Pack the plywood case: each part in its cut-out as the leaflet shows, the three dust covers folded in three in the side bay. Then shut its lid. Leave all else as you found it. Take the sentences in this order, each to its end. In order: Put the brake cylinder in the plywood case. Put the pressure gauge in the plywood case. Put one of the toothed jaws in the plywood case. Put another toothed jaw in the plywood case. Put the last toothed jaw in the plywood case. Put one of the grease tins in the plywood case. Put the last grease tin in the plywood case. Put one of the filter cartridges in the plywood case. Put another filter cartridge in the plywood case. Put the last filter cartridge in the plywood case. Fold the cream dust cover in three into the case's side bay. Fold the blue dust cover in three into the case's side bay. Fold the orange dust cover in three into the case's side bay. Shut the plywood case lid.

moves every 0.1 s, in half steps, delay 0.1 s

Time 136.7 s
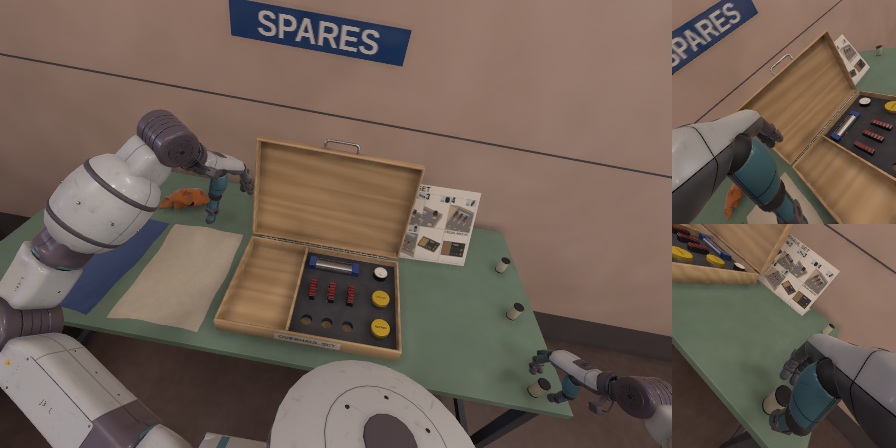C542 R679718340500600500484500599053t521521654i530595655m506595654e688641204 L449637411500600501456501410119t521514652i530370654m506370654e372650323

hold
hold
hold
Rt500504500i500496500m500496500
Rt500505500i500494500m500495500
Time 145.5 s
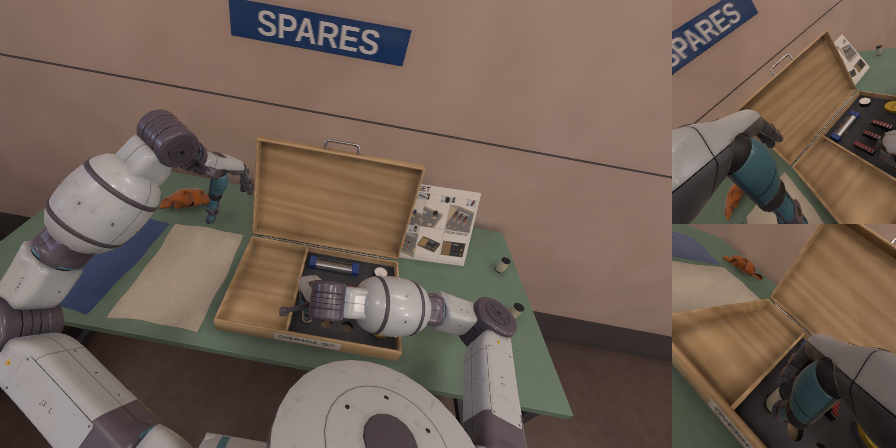C542 R506711382500600500484500599023t521534654i529578655m506578654e624679360 L449637411500600501456501410119t521514652i530370654m506370654e372650323

hold
hold
R500502500502502501500
R500502500505500504500
R500504500
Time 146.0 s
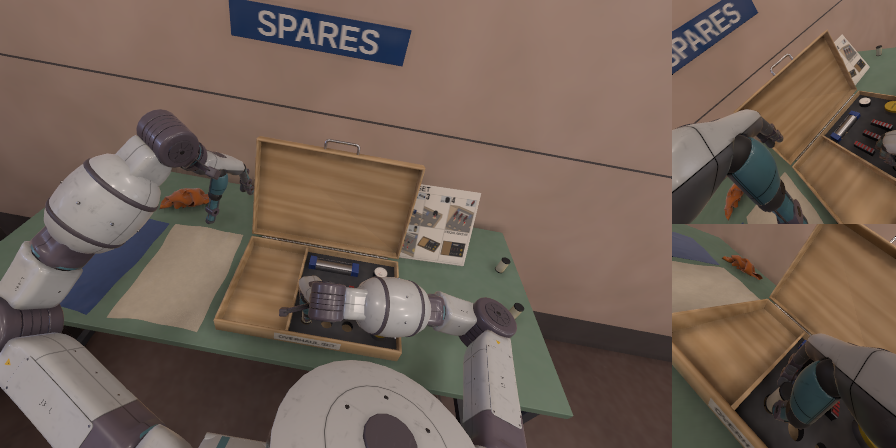C542 R506712383499600502485498599023t521534654i529578655m506578654e625679360 L449637411500600501456501410119t521514652i530370654m506370654e372650323

R500506500502500501500t500512497m501496498
R500506500
R500506500
R502506501e503496500
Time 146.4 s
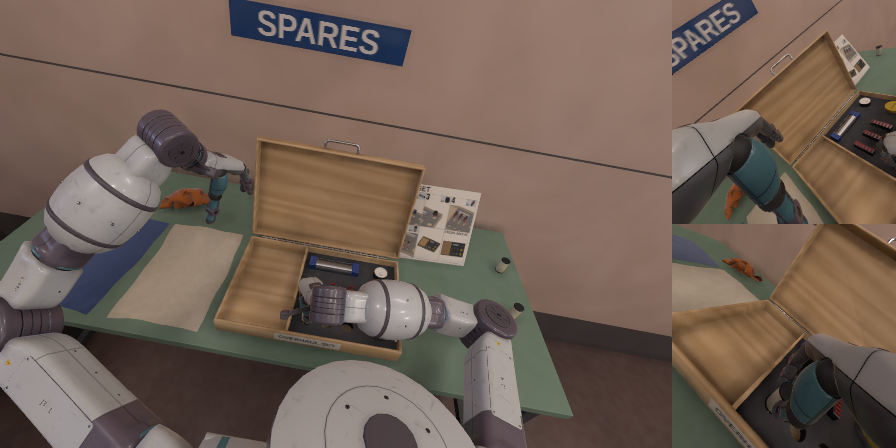C542 R506713383498600503485497599023t521534654i529578655m506578654e625680359 L449637411500600501456501410119t521514652i530370654m506370654e372650323

R502506501
hold
hold
hold
R500504500
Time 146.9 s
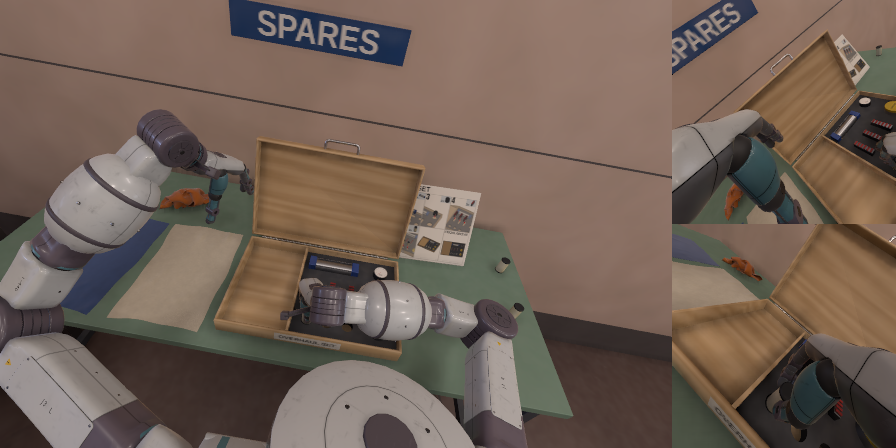C542 R506714383498600503485497599023t520534654i529578655m506578654e625680359 L449637411500600501456501410119t521514652i530370654m506370654e372651324

R500508500
R500512500
R500512500
R500512500
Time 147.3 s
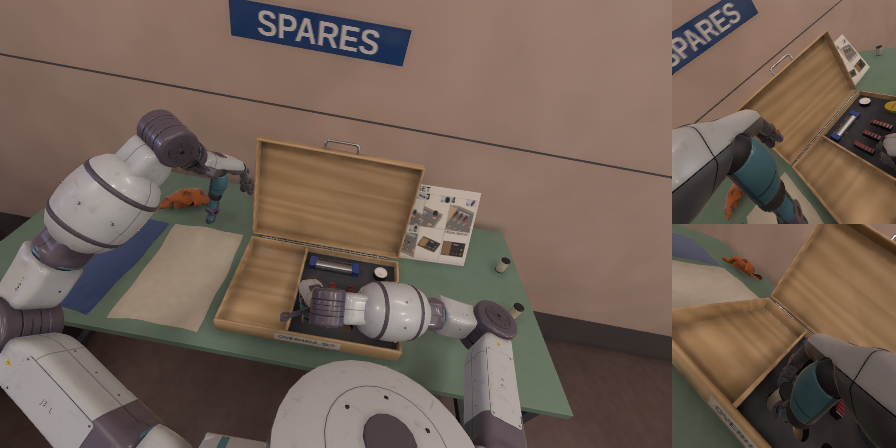C542 R506716383498600503485497599023t520534654i529578655m506578654e625681359 L449637411500600501456501410119t521514652i530370654m506370654e372651324

R500510500
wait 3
Rt501506499i500496499m500498500
Rt501500500i500499500m500499500
Rt500499500i500501500m500501500
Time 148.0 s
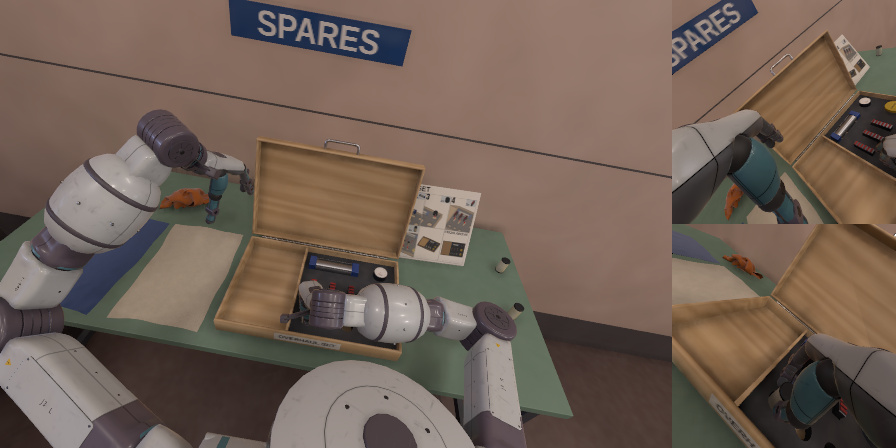C542 R506717383498600503485497599023t520534654i529578655m506578654e626682359 L449637411500600501456501410119t521514652i530370654m506370654e372651324

hold
Rt500499500i500501500m500502500
Ri500501500
Rt500495500i500506500m500505500
